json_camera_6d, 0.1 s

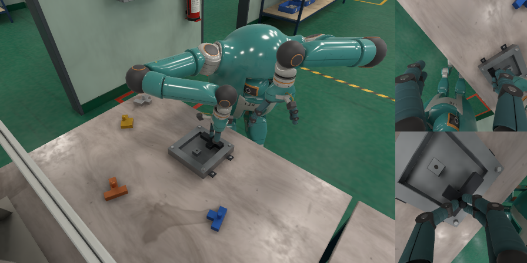R 67 22 985, -10 57 81, 2 -82 58, 5, tips 0 -12 145, 12 9 146, -12 11 146. L 250 -36 829, 1 73 68, -99 10 -10, 126, tips 0 75 145, 12 -74 147, -12 -74 147. Base. Camera 763, -1 -73 -68
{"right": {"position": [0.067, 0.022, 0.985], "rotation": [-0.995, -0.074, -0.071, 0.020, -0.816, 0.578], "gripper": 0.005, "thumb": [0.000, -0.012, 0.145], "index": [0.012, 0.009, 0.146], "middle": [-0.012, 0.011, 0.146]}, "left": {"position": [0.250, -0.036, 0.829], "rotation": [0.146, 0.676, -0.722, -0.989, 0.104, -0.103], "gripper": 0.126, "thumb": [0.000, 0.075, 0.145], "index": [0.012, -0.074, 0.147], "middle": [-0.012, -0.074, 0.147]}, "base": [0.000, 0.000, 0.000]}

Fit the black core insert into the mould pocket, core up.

{"right": {"position": [0.068, 0.026, 0.991], "rotation": [-0.995, -0.075, -0.072, 0.019, -0.816, 0.578], "gripper": 0.000, "thumb": [0.000, 0.004, 0.137], "index": [0.012, -0.003, 0.141], "middle": [-0.012, -0.003, 0.140]}, "left": {"position": [0.250, -0.036, 0.830], "rotation": [0.146, 0.676, -0.722, -0.989, 0.104, -0.103], "gripper": 0.126, "thumb": [0.000, 0.075, 0.145], "index": [0.012, -0.074, 0.147], "middle": [-0.012, -0.074, 0.147]}, "base": [0.000, 0.000, 0.000]}
